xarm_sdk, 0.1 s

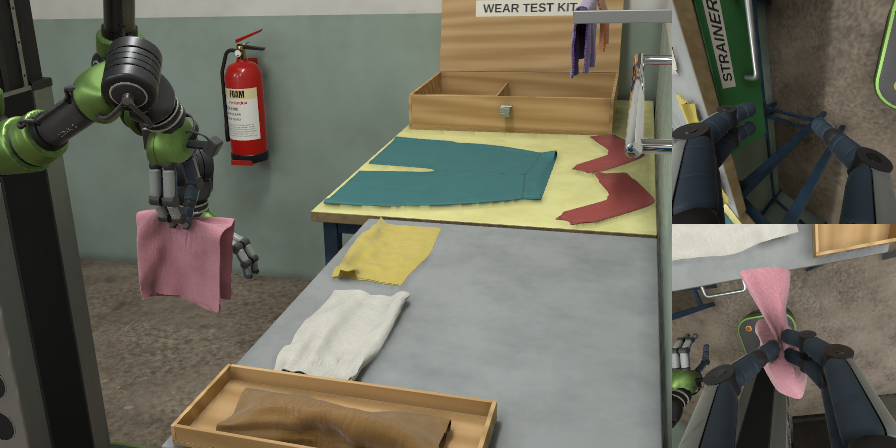R 371 -189 1014, 0 0 -100, -8 -100 0, 1, tips 0 -12 145, 12 6 147, -12 6 147. L 301 106 784, 60 -7 -80, -79 14 -60, 60, tips 0 39 146, 12 -38 146, -12 -38 147. Base. Camera 974 -1205 1405, -32 89 -34, 95 32 -5
right.set_servo_cartesian([371.0, -189.4, 1013.9, -180.0, 0.0, -4.7])
right.set_gripper_position(6)
right.move_thumb(0.0, -12.3, 145.1)
right.move_index(11.5, 5.8, 146.8)
right.move_middle(-11.5, 5.6, 146.8)
left.set_servo_cartesian([301.0, 105.8, 783.8, -142.9, 1.9, -98.8])
left.set_gripper_position(402)
left.move_thumb(0.0, 39.0, 145.6)
left.move_index(11.5, -37.6, 146.4)
left.move_middle(-11.5, -37.9, 146.6)
base.move(0.0, 0.0, 0.0)

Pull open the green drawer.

right.set_servo_cartesian([370.8, -189.3, 1014.0, -179.9, 0.0, -4.8])
right.set_gripper_position(0)
right.move_thumb(0.0, 10.4, 133.3)
right.move_index(11.5, -12.2, 138.0)
right.move_middle(-11.5, -11.6, 137.9)
left.set_servo_cartesian([328.4, 55.1, 770.1, -136.8, 1.1, -94.6])
left.set_gripper_position(404)
left.move_thumb(0.0, 39.2, 145.6)
left.move_index(11.5, -38.4, 146.4)
left.move_middle(-11.5, -38.2, 146.6)
